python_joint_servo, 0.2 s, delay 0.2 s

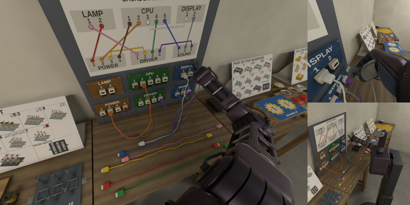R joints 6 66 11 88 17 -76 116, 452 -637 1124, 63 -23 -74, -31 -95 3, 7, tips 14 24 105, 13 51 106, 6 38 52, -8 36 47, -18 35 43. Torso joints 798. Base. Head -38 43. Camera 116 -55 1524, 58 -44 -68, -61 -79 0
arm.servo_j([0.102, 1.153, 0.187, 1.541, 0.301, -1.331, 2.017])
arm.gripper.move(0.007)
arm.move_thumb(0.014, 0.024, 0.105)
arm.move_index(0.013, 0.051, 0.106)
arm.move_middle(0.006, 0.038, 0.052)
arm.move_ring(-0.008, 0.036, 0.047)
arm.move_little(-0.018, 0.035, 0.043)
torso.move(0.798)
base.move(0.000, 0.000, 0.000)
head.move(-0.656, 0.752)

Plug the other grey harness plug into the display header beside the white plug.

arm.servo_j([0.410, 1.091, -0.032, 1.324, 0.222, -1.284, 1.964])
arm.gripper.move(0.000)
arm.move_thumb(0.017, 0.050, 0.094)
arm.move_index(0.018, 0.025, 0.093)
arm.move_middle(0.006, 0.038, 0.053)
arm.move_ring(-0.008, 0.035, 0.047)
